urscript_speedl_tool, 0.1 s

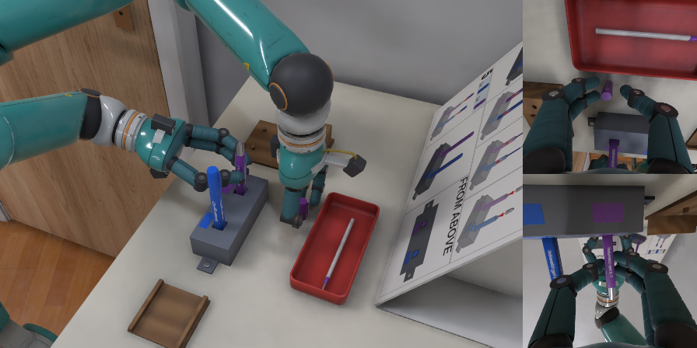R -52 557 543, 93 25 -27, 28 0 96, 8, tips 0 -13 145, 12 11 146, -12 11 146. L 41 610 515, 3 100 6, -39 7 -92, 28, tips 0 23 145, 12 -22 146, -12 -22 146. Camera 638, -2 72 69, 100 3 0

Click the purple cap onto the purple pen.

speedl(in_tool([0.000, 0.000, 0.000, 0.00, 0.00, 0.00]), a=5) # right
rq_move(255) # right
set_thumb([0.000, 0.000, 0.000]) # right
set_index([0.000, 0.000, 0.000]) # right
set_middle([0.000, 0.000, 0.000]) # right
speedl(in_tool([0.000, 0.000, 0.000, 0.00, 0.00, 0.00]), a=5) # left
rq_move(215) # left
set_thumb([0.000, -0.024, 0.000]) # left
set_index([0.000, 0.024, 0.000]) # left
set_middle([0.000, 0.021, 0.000]) # left
